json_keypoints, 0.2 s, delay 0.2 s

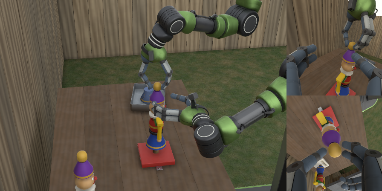R 556 4 326, -8 21 -97, -93 35 15, 32, tips 0 -25 145, 12 24 146, -12 24 146. L 549 120 327, 62 -79 0, -79 -62 0, 75, tips 0 47 145, 12 -46 147, -12 -46 147. Base. Camera 774 1148 991, -12 -84 -52, -99 14 0
{"right": {"points": [566.2, -21.5, 442.8, 580.2, -5.4, 321.9, 532.2, 12.7, 329.9], "thumb": [0.0, -25.0, 144.8], "index": [11.5, 24.4, 146.3], "middle": [-11.5, 23.7, 146.5]}, "left": {"points": [475.0, 214.8, 326.8, 511.5, 90.9, 326.6, 586.6, 149.9, 327.0], "thumb": [0.0, 46.8, 145.1], "index": [11.5, -45.8, 146.6], "middle": [-11.5, -45.7, 146.6]}, "base": [0.0, 0.0, 0.000]}

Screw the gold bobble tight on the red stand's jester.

{"right": {"points": [579.5, -14.4, 443.2, 577.5, 6.9, 323.6, 540.2, -0.1, 329.1], "thumb": [0.0, -17.0, 145.3], "index": [11.5, 17.6, 146.3], "middle": [-11.5, 19.2, 146.6]}, "left": {"points": [475.3, 214.9, 326.6, 511.6, 90.7, 326.4, 587.4, 150.3, 326.7], "thumb": [0.0, 47.5, 145.1], "index": [11.5, -46.4, 146.5], "middle": [-11.5, -46.0, 146.6]}, "base": [0.1, 0.0, 0.000]}
